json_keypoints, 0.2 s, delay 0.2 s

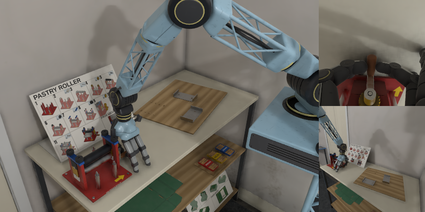R 641 318 869, 0 7 -100, -100 9 1, 15, tips 0 -21 158, 30 105 172, 0 17 160, -30 98 174. Camera -66 1014 1707, 51 -68 -52, -80 -60 -1
{"arm": {"points": [640.5, 310.1, 988.5, 657.8, 317.0, 868.7, 623.2, 320.0, 868.9], "thumb": [0.0, -20.8, 157.6], "index": [30.3, 105.3, 171.7], "middle": [0.0, 17.2, 160.4], "ring": [-30.3, 98.4, 174.1]}}

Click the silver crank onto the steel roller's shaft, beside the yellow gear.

{"arm": {"points": [639.8, 302.6, 1027.1, 656.3, 309.6, 907.3, 623.3, 312.5, 907.5], "thumb": [0.0, -20.6, 158.1], "index": [30.3, 113.8, 166.2], "middle": [0.0, 16.7, 159.8], "ring": [-30.3, 108.4, 168.6]}}
